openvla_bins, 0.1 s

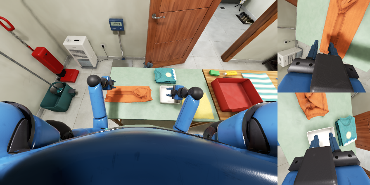R 229 -3 718, -36 -4 93, 9 -100 -1, 36. L -203 -64 755, 24 1 97, 5 100 -2, 37. Base. Head 0 63. Camera 1623, 0 -45 -89

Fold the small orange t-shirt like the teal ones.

128 128 128 128 128 128 98 128 128 128 128 128 128 101 128 128 128 128 128
